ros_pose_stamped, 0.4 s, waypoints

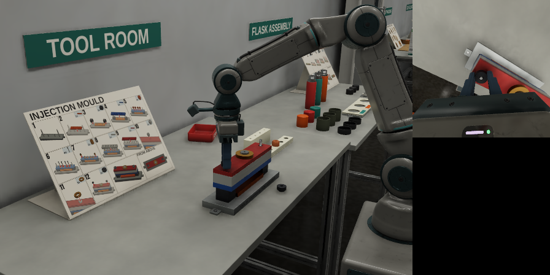R 501 149 129, -1 0 -100, 51 -86 -1, 25. Base. Camera 48 1138 566, 44 -84 -32, -89 -46 0
pose: {position: {x: 0.5007, y: 0.1487, z: 0.1291}, orientation: {x: -0.964, y: -0.266, z: 0.005, w: 0.002}}
gripper: {position: 0.0254}
base: {forward: 0.0000, left: 0.0000, turn_left: 0.000}

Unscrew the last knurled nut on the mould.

pose: {position: {x: 0.5011, y: 0.1501, z: 0.1300}, orientation: {x: -0.728, y: -0.685, z: 0.001, w: 0.006}}
gripper: {position: 0.0216}
base: {forward: 0.0002, left: 0.0000, turn_left: 0.000}
